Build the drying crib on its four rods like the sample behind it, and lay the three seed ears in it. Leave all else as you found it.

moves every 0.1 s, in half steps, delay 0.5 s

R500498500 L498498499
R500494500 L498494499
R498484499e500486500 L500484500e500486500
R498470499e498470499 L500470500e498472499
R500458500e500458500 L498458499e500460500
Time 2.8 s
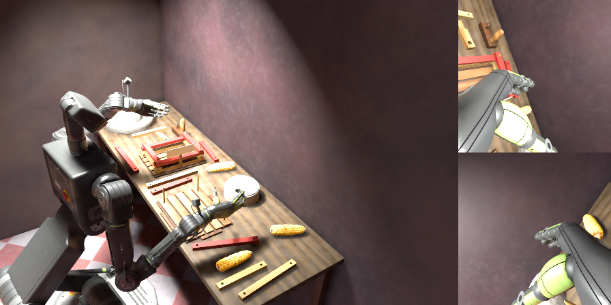C533 R508747559519490598598501481096t515488623i521606624m504606625r487607622l472604602e418795490 L432703655599515494501457410096t515512623i521394624m504394625r487393622l472396602e345733673

R500450500e503458502 L498450499e503454499
R498446499e505458503 L500446500e504452501
R498452499e502458501 L499452502e502456501
R500458500e500458500 L497458501e500460500
R500458500e498458499 L498458499e498460499
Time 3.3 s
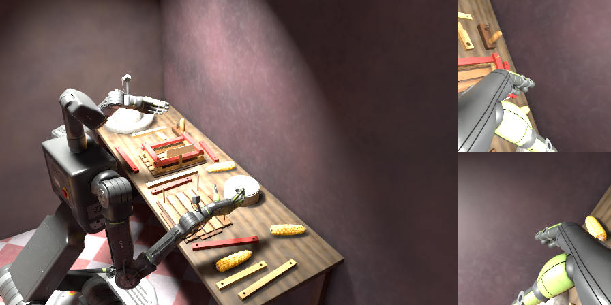C533 R508742559519490598598501481096t515488623i521606624m504606625r487607622l472604602e418792490 L432698655599515494501457410096t515512623i521394624m504394625r487393622l472396602e345730673

R498454499e500458500 L498456499e500456500
R498456499e500458500 L498456499e500458500
R498458499e500458500 L498458499e500458500
R498458499e498458499 L498458499e500458500
R498458499e498458499 L498458499e500460500
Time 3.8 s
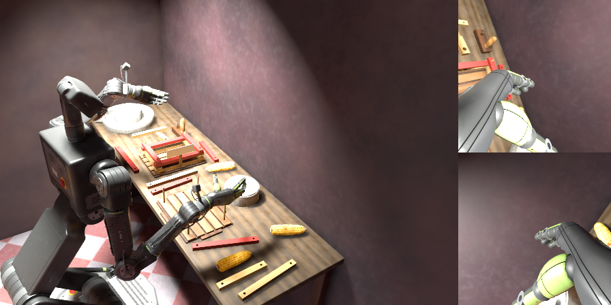C533 R508729559519490598598501481096t515488623i521606624m504606625r487607622l472604602e419781491 L432686655599515494501457410096t515512623i521394624m504394625r487393622l472396602e345718673

R498458499e498458499 L498458499e497460501
R498466499e492458497 L498466499e494464501
R497482501e491470496 L498480499e493478500
hold
R498498499
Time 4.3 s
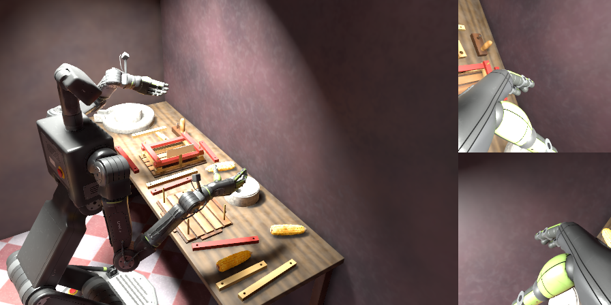C533 R508718559519490598598501481096t515488623i521606624m504606625r487607622l472604602e419769491 L433674655599515494501457410096t515512623i521394624m504394625r487393622l472396602e345706673

hold
hold
hold
Rm500499500
Ri498500500m500488501r500494501l500499500
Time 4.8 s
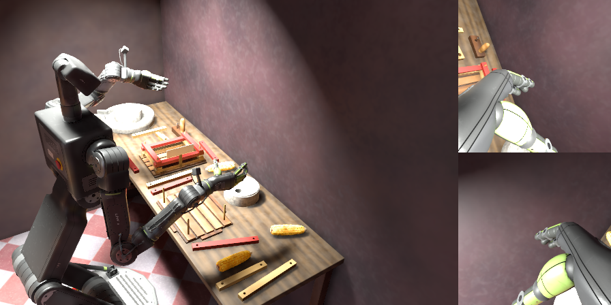C533 R508713559519490598598501481096t515488623i521606624m504606625r487607622l472604602e418760490 L433669655599515494501457410096t515512623i521394624m504394625r487393622l472396602e344699673

Ri496500500m500457488r500467498l502482507
Ri495500500m502442464r502438474l505451500
Rm502454454r502443453l507437475
Ri498500500m502478464r503467451l505454453
Rr502492471l503482460
Rm500498493l500499479
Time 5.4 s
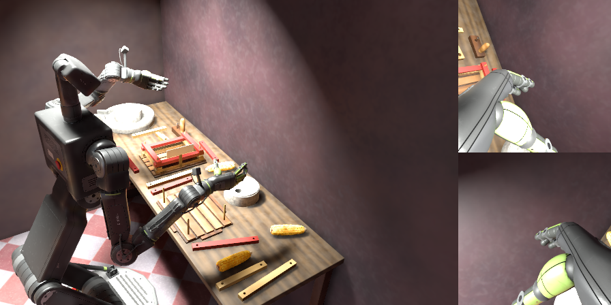C533 R508712559519490598598501481096t515488623i520606624m504599626r487603622l472603603e418761490 L433669655599515494501457410096t515512623i521394624m504394625r487393622l472396602e345699673

Rm500500495l501500496
Rr500501495l501501496
Li498500500m500512501r500507501l500501500
Li496500500m500543488r500533498l502518507
Rr500500499 Li495500500m501559464r502562474l505549500
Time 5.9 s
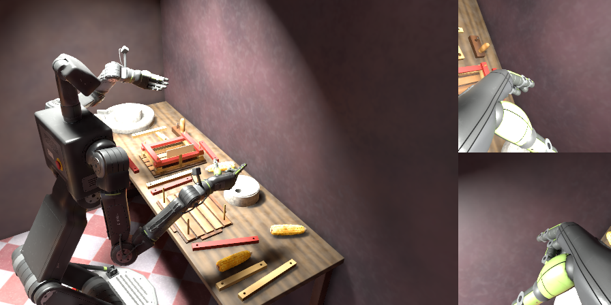C533 R508712559519490598598501481071t515488623i516605624m506543578r490539571l478538564e418761490 L433669655599515494501457410096t515512623i521394624m504394625r487393622l472396602e345699673

Lm502546454r502556453l507563475
Li498500500m502522464r503533451l505546453
Lm501505484r502508471l503518460
Lm501502493l500501479
Lm500500495l501500496
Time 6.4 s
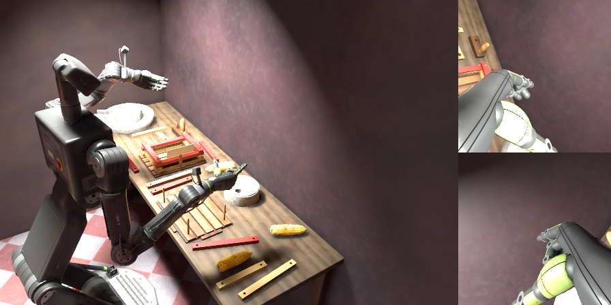C533 R508712559519490598598501481072t515488623i516605624m506544574r490540566l479539559e418761490 L433669655599515494501457410088t515512623i518395624m504422621r487414622l473405606e345699673

R502502497496502499500t500510501i499490501 Lr500499496l501499496
R512508493488510497500t500512501i499489501
R520514492479516495500t500513501i500487501
R526518491475518495500t500512500i500487500
R528522490472520495500t500513500i500487500 Lr500500499
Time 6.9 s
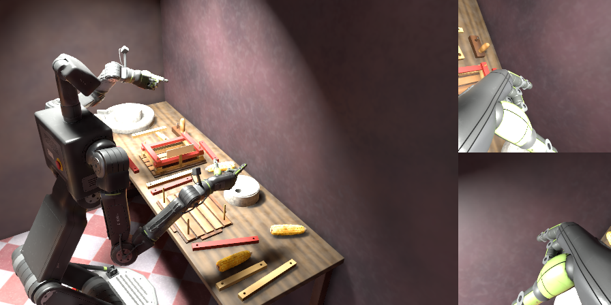C533 R508712559519490598598501481072t515488623i516605624m506544574r490540566l479539559e418761490 L433669655599515494501457410071t515512623i516395624m506457577r490460570l478462563e345699673

R530524491472522495500t500513500i500488500
R530522491471522497500t500505500i500496500
R528522490471522497500t500514499i501486499m500500498r500500498l500500498e514504529
R528522490470522499500t500503500i500498500m501500500r499500500l500499500e517500514
R530522491470522499500t500501500i500498500m500500501l500500501e518498512 L497498498
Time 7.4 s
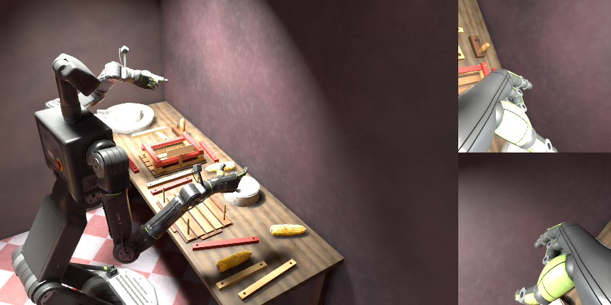C533 R514717557530505595595494470046t515504624i515588625m506544574r490540566l479539559e419762493 L433669655599515494501457410072t515512623i516395624m506456574r490460567l479461559e345699673

R530520491470522499500t500497500i500504500r500500501
R532524493471520500500i500502500e517500528
R531524494471520500500e525498517
R531524494470522501500e527496514
R532524493470522501500e525496524
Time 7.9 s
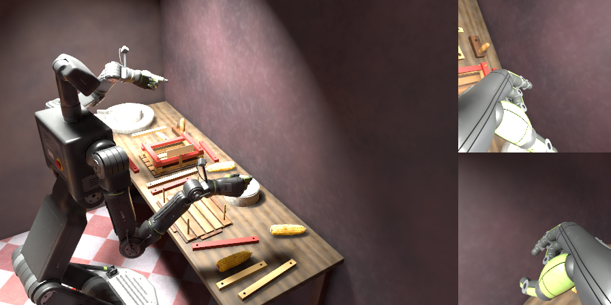C533 R523725555549530582587480455025t515518624i515574625m506544573r490540565l479539559e422763500 L433669655599515494501457410072t515512623i516395624m506456574r490460566l479461559e345699673

R529524493471522504500e520496535
R525528495471522504500e519496532
R524528497471522504500e524494519
R521530497471522504500e525492512
R517532497471522507500e520494523
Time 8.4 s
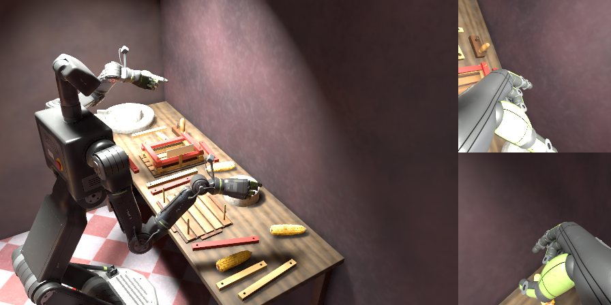C533 R532733552563550560578467446030t515516624i515577625m506544575r490540566l479539560e428762505 L433669655599515494501457410072t515512623i516395624m506456574r490460566l479461559e345699673

R512534501473520508500e516496526
R508534503474518506500e521492515
R503530502477518506500e521492505
R502522501482514505500
R500514500488508504500
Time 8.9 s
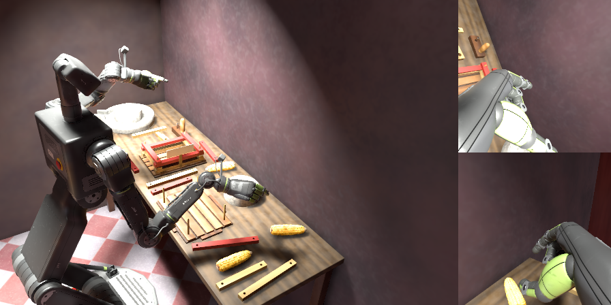C533 R540742550570565530568454443030t515516624i515578625m506544575r490540566l479539560e434761512 L433669655599515494501457410072t515512623i516395624m506456574r490460566l479461559e344699673

hold
R498500499
hold
hold
hold
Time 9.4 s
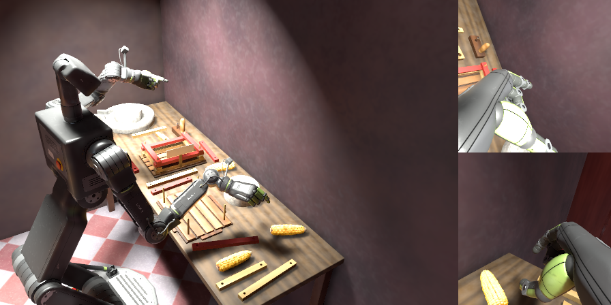C533 R541750550568573505562446443030t515516624i515578625m506544575r490540566l479539560e439759516 L433669655599515494501457410072t515512623i516395624m506456574r490460566l479461559e345699673

hold
R497496498
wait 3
L500498500
L504498508502498501500
L511500522504494501500e512518496
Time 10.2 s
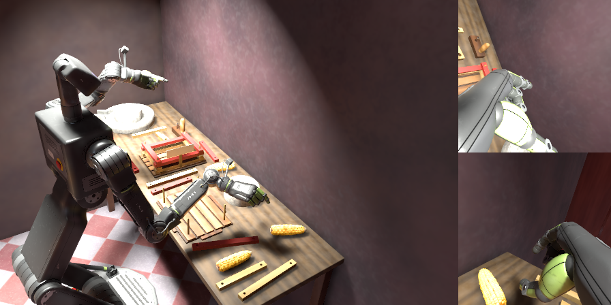C533 R541751550568573503562445444030t515516624i515578625m506544575r490540566l479539560e439759516 L433669655599515494501457410072t515512623i516395624m506456574r490460566l479461559e345699673

L520506542506490502500e528534488
L528518562507484505500e533548484
L530532581506478509500e540558477
L528554594508472517500e543568469
L523582601506470526500e545576458
L513610601504468534500e545582448
L500638592501466544500e540586440
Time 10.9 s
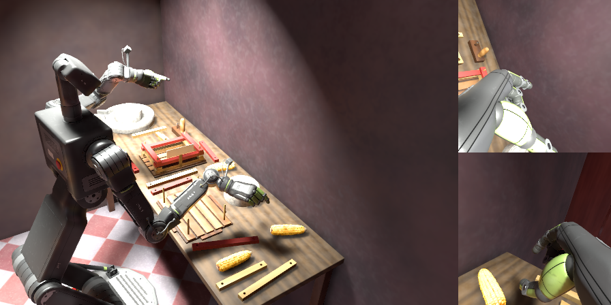C533 R541750550568573503562445444030t515516624i515578625m506544575r490540566l479539560e439759516 L435669660599516498505460409072t515512623i516395624m506456574r490460566l479461559e347703672

L487660576498468552500e535582434
L473670557493472556500e528578430
L464668536492478558500e521568430
L458656515491482556500e516558434
L458634501490488551500e513546441
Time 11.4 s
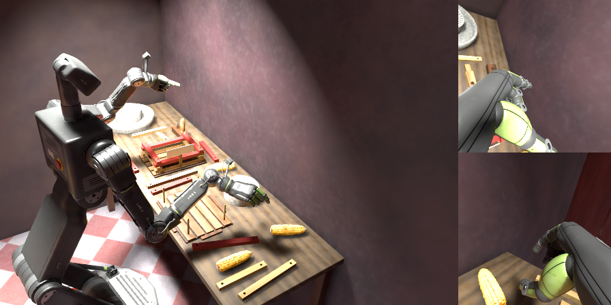C533 R541751550568573503562445444030t515516624i515578625m506544575r490540566l479539560e439759516 L442688686591535522533468411072t515512623i516395624m506456574r490460566l479461559e358721663

L462606491489492541500e511534452
L472570491493494529500e508520467
L485534494495496514500e504508483
R498498499 L492510497e503502495
L497500498499500502500
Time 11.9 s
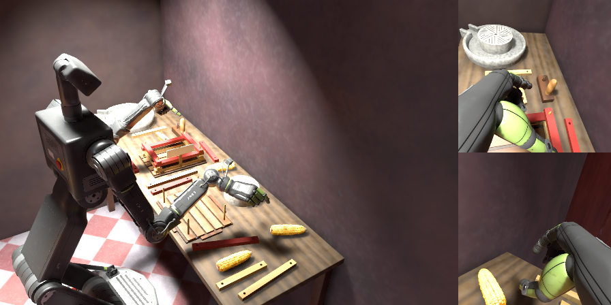C533 R541750550568573503562445444030t515516624i515578625m506544575r490540566l479539560e439759516 L434734701556575536563490423072t515512623i516395624m506456574r490460566l479461559e364741645

hold
hold
hold
hold
L497496501
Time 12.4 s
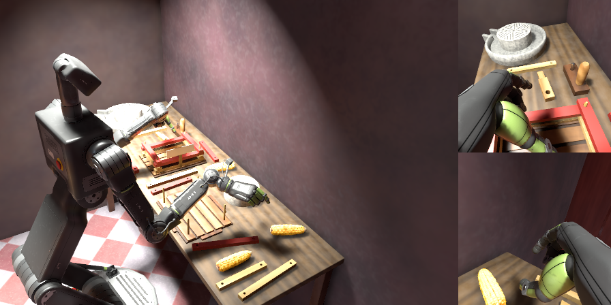C533 R541751550568573503562445444030t515516624i515578625m506544575r490540566l479539560e439759516 L427751699536587533568500426072t515512623i516395624m506456574r490460566l479461559e366746637

L496494499
hold
L498498499
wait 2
B498494495
B492481486
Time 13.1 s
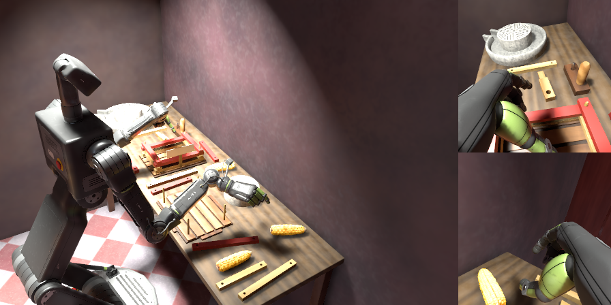C533 R541751550568573503562445444030t515516624i515578625m506544575r490540566l479539560e439759516 L427751699536588533568500426072t515512623i516395624m506456574r490460566l479461559e366746638

B486467476
B482457468
B480452464
B480454465
B483461470
B489474480
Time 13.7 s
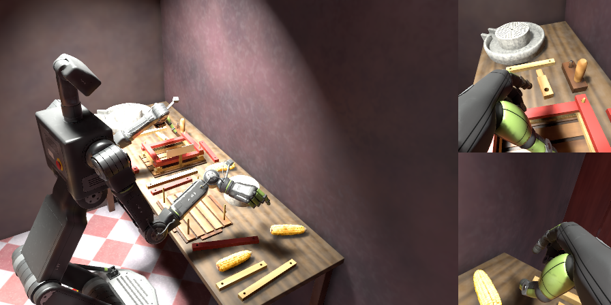C533 R542750545568573502561445443030t515516624i515578625m506544575r490540566l479539560e439759512 L430752697536588531566499425072t515512623i516395624m506456574r490460566l479461559e369746634

B495489491
hold
hold
hold
hold
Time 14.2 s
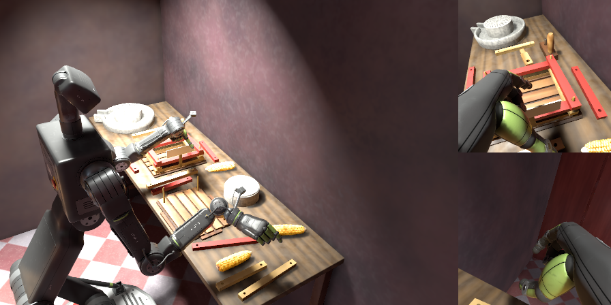C533 R549751495568573494553446435030t515516624i515578625m506544575r490540566l479539560e442759478 L456750660540588528556501417072t515512623i516395624m506456574r490460566l479461559e387746609

hold
hold
hold
hold
hold
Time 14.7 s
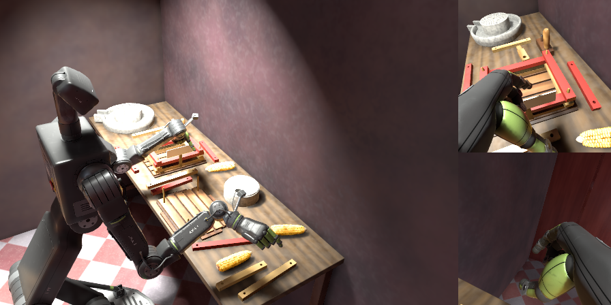C533 R548750493568573493552445435030t515516624i515578625m506544575r490540566l479539560e442759475 L458752658540588526555500417072t515512623i516395624m506456574r490460566l479461559e388746606

R498518499510500507500
R500540496519500516500
R500556496524500520500
R502562496527500522500e500500504
R502566496529500523500e506498492
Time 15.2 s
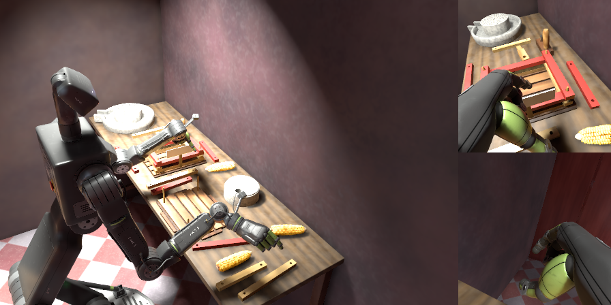C533 R548751491568573493552445435030t515516624i515578625m506544575r490540566l479539560e442759474 L459751657540588527555500417072t515512623i516395624m506456574r490460566l479461559e389746606

R500566496531500523500e509496491
R500564496529500523500
R500558496526500521500
R499546497521500517500
R499530497515500511500
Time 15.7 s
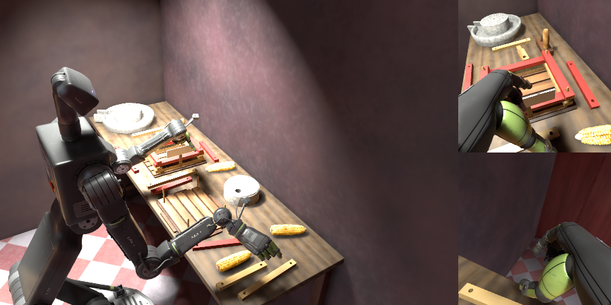C533 R548762491557582506558465427030t515516624i515578625m506544575r490540566l479539560e441760476 L459751657540588527555500417072t515512623i516395624m506456574r490460566l479461559e389746606

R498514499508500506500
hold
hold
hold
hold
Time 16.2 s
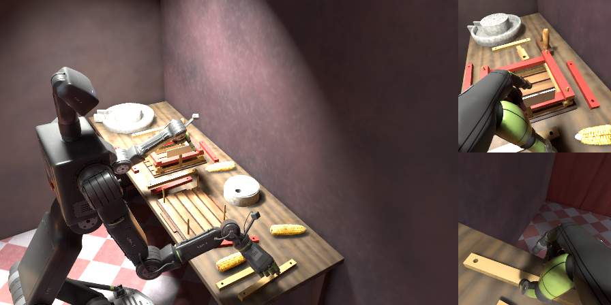C533 R548779491540587527562496422030t515516624i515578625m506544575r490540566l479539560e442759475 L459751657540588527555500417072t515512623i516395624m506456574r490460566l479461559e388746606

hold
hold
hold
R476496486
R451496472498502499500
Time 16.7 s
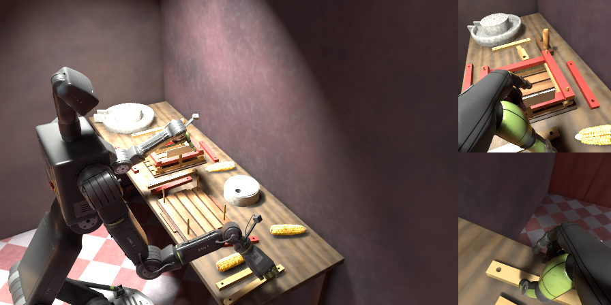C533 R548782491538587530562500422030t515516624i515578625m506544575r490540566l479539560e442759475 L459751657540588527555500417072t515512623i516395624m506456574r490460566l479461559e388746606

R436498463
R436500463499502502500e448514465
R449514472e459506456
R468528483e471500458
R484542492e482500474
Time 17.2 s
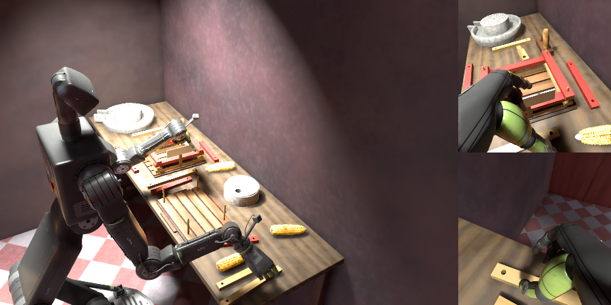C533 R547781490538587530562500422030t515516624i515578625m506544575r490540566l479539560e441759474 L459751657540588527555500417072t515512623i516395624m506456574r490460566l479461559e388746606

R495548497
R498542499
R497536501
R497522501
hold
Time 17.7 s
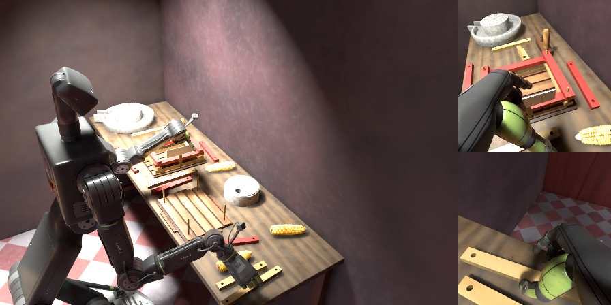C533 R533785482538588529561500421030t515516624i515578625m506544575r490540566l479539560e428762464 L458751657540588527555500417072t515512623i516395624m506456574r490460566l479461559e389746606

hold
Rt497499500i499500500
R498508499t497499501
R498500499
R498492499t497499501
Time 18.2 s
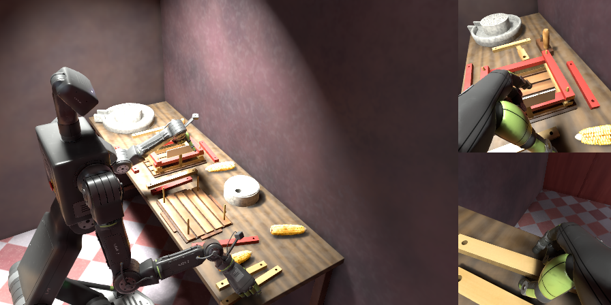C533 R532794482538588529561500421029t517516624i515578625m506544575r490540566l479539560e426763464 L458751657540588527555500417072t515512623i516395624m506456574r490460566l479461559e389746606

R498492499
hold
Rt500500499
Rt501501499
R497496501t501506499i500495500
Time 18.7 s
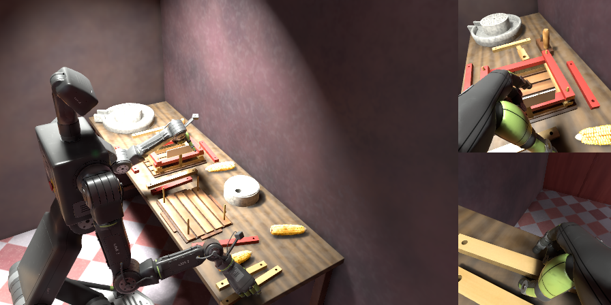C533 R532794482538588529561500421029t516516625i515578625m506544575r490540566l479539560e426763464 L459751657540588527555500417072t515512623i516395624m506456574r490460566l479461559e389746606

Rt501505500
hold
Rt500503500i500495500
Rt500503500
Rt500503500i500495500
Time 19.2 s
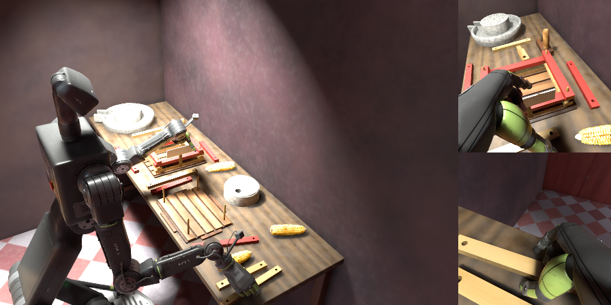C533 R532793482538588529561500421030t514516624i515578625m506544575r490540566l479539560e426763464 L459751657540588527555500417072t515512623i516395624m506456574r490460566l479461559e389746606

Rt500503500i500495500
Rt500504500i500495500
Ri500495500
Rt500504500i500495500
Rt500504500i500495500
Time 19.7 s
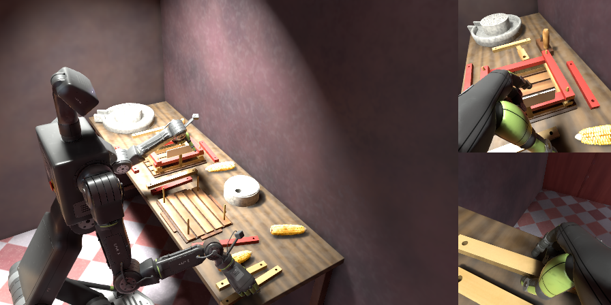C533 R532793482538588529561500421020t515522624i515571625m506544575r490540566l479539560e426763464 L459751657540588527555500417072t515512623i516395624m506456574r490460566l479461559e389746606

Rt500499500i500499500
Rt500504499i500495498m500500499l500500499
Rt501508498i501491497m500500497r500500497l500500497
R498492499t501512497i501489497
R497466501500496500500m500500497r500500497l501500497
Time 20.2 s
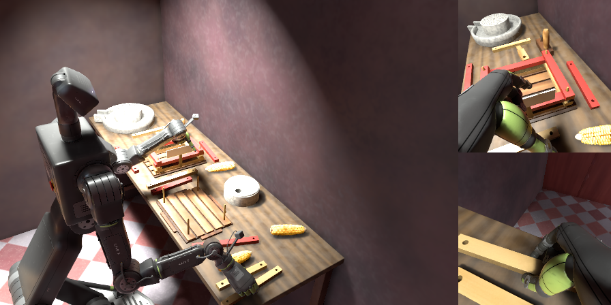C533 R532793482538588529561500421013t515526624i515565626m506544575r490540566l479539560e426763464 L459751657540588527555500417072t515512623i516395624m506456574r490460566l479461559e389746606

R496440505500490500500t501512497m500500497r500500497l501501498
R480430519500480500500i502490497m500500497r500500497l501501498e505494471
R462434539500470500500m500500497r500500497l500500498e492494465
R443452559500464500500m500500497r500500497l500500498e479498475
R433466572500464500500e472500485
R428474579500466500500m500500497r500501497l500501498e472502489
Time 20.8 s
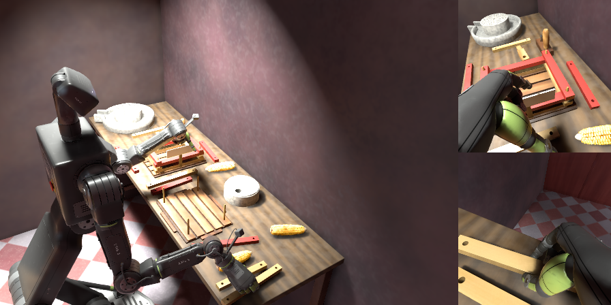C533 R532789482537588530563500422012t515527624i515563625m506544571r490540563l479539557e426763463 L459751657540588527555500417072t515512623i516395624m506456574r490460566l479461559e389746606

R429474579501466498500e476500491
R430476578502464501500m500500497l500501498e481500493
R430474578502464501500e489500495
R428474577500464500500m500501498r499501499
R428474577500466500500
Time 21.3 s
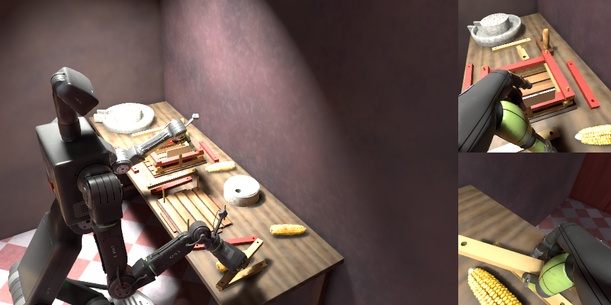C533 R519776496527588539582500443012t515527624i516563625m506544567r490540559l479540554e423762457 L459751657540588527555500417072t515512623i516395624m506456574r490460566l479461559e389746606

R430474578502466501500
R432474578502464501500m500500499r500502499
R433476581500464500500e517502519
R437476583500464500500e525504527
R437474583500466500500e525504536
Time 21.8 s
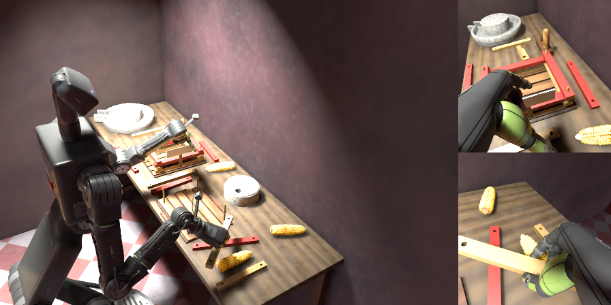C533 R499769518513588546596500473012t515527624i516563625m506545564r490541557l478541551e418762456 L459751657540588527555500417072t515512623i516395624m506456574r490460566l479461559e389746606

R434474584502466501500
R431474580502466501500e534500536
R427476576500464500500e545496530
R424476572500466500500e540496537
R426482569502466501500e544492534
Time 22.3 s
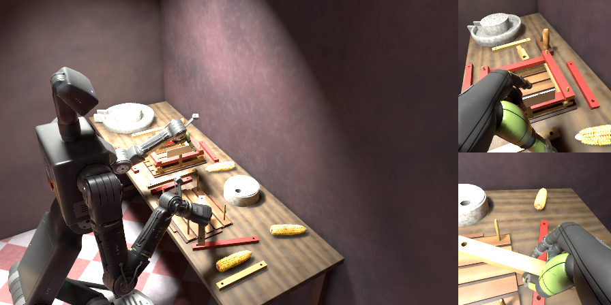C533 R481763540498588548600500505012t515527624i516563625m506545562r490543556l478541551e421763461 L459751657540588527555500417072t515512623i516395624m506456574r490460566l479461559e389746606

R440500556502466501500e536490517
R461518541500470500500e521494503
R482532520499480502500
R494536504501490503500
R499522497502496501500
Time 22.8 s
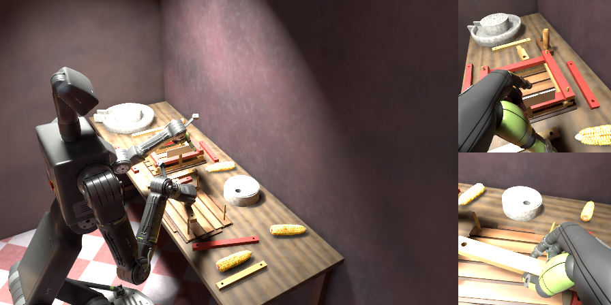C533 R461757561483588545593500536012t515527624i516563625m506545562r490543556l478541551e430763471 L459751657540588527555500417072t515512623i516395624m506456574r490460566l479461559e389746606

R499506497
hold
hold
hold
hold
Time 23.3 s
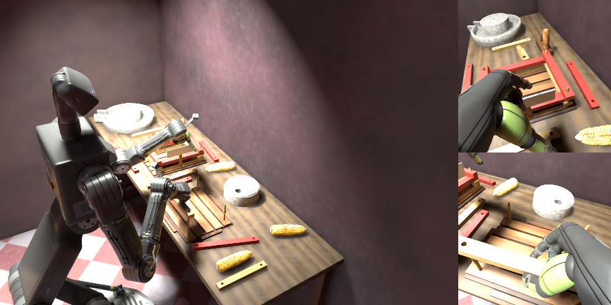C533 R453764568474588540584501554012t515527624i516563625m506545562r490543556l478541551e434762472 L459751657540588527555500417072t515512623i516395624m506456574r490460566l479461559e389746606

Rt502511498
hold
hold
Rl501499501
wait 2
Rl501499501
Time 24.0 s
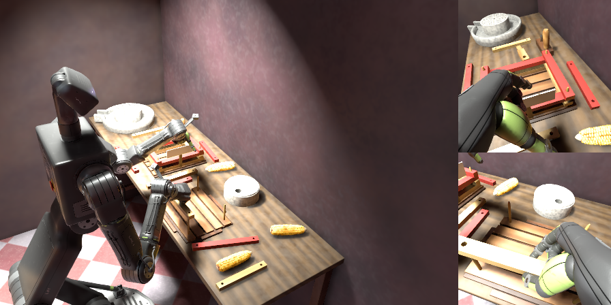C533 R453764568474588540584500554012t515527624i516563625m506545562r490543556l478541551e434762471 L459751657540588527555500417072t515512623i516395624m506456574r490460566l479461559e389746606

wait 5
R498500499
R498502499499500502500
R496506498
R498508499
R498512499
R499514497
R499516497
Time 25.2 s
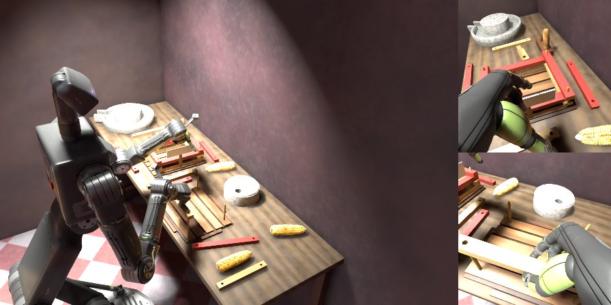C533 R453764568474588540584500554012t515527624i516563625m506545562r490543556l479540552e434762471 L459751657540588527555500417072t515512623i516395624m506456574r490460566l479461559e389746606

R498520499
R498534499
R499546497
R499552497
R498550499
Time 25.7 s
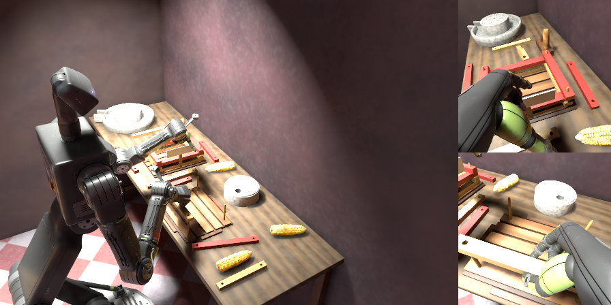C533 R453768568473588540584501554012t515527624i516563625m506545562r490543556l479540552e433762469 L459751657540588527555500417072t515512623i516395624m506456574r490460566l479461559e389746606

R499552497
R499548497
R498536499
R500520500
hold
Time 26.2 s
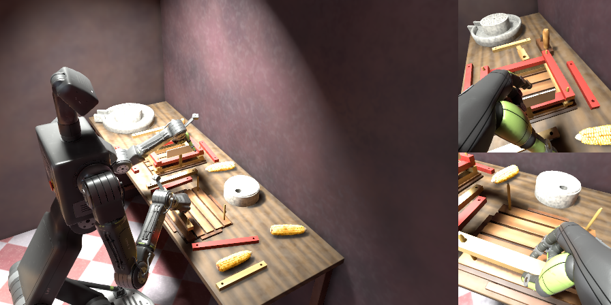C533 R453779568473588540584501554012t516527624i516563625m506545562r490543556l479540552e429762465 L458751657540588527555500417072t515512623i516395624m506456574r490460566l479461559e389746606

R499500497
hold
hold
Rt501508498i501492498l500499501 L485500491t500495501i499505501
Rt500503499i500497499l500500501 L471504482t500488501i499511501
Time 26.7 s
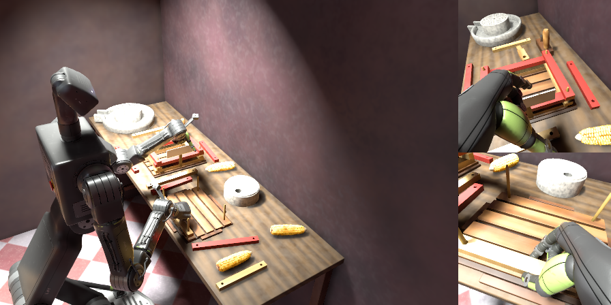C533 R453789569473587540584501554012t516527624i516563625m506545562r490543556l479540552e426763463 L458751657540588527555500417072t515512623i516395624m506456574r490460566l479461559e389746606

R498498499t500499500i500501500l500501500 L458508476t500488501i500512501
R498494499t500497500i500503500l500501500 L451514472t500487500i500513500
R498472499499498497500t500495500i500505500 L449522472t500488500i500513500
R500446500498494495500t500487500i500514500m500499505r500498504l501499502 L453532473t500487500i500513500
R504436495494486488500t500491500m500499506r500499503l501499504e546490511 L458540476t500495500i500505500e450524485
R511438492491478482500t499495500i499508500m500501507r500498507l500499503 L464546478t500485499i501514499m500500498r500500498l500500499
